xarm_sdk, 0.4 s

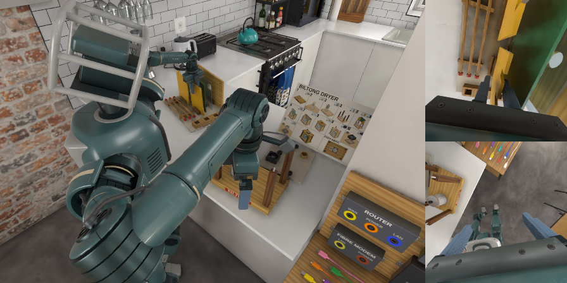R 357 -207 439, 0 0 -100, 0 -100 0, 110. L 225 744 157, 8 5 -100, 84 53 9, 26. Base. Camera 280 -595 899, 3 76 -65, 100 -4 0
right.set_servo_cartesian([357.2, -207.1, 438.8, -179.9, 0.0, 0.0])
right.set_gripper_position(850)
left.set_servo_cartesian([225.3, 743.8, 157.4, 174.8, -0.1, 122.3])
left.set_gripper_position(202)
base.move(0.0, 0.0, 0.0)

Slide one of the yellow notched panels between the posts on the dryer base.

right.set_servo_cartesian([357.2, -207.0, 438.8, -179.9, 0.0, 0.0])
left.set_servo_cartesian([225.2, 743.9, 158.3, 174.8, 0.0, 122.3])
left.set_gripper_position(1)
base.move(0.2, 0.0, 0.0)
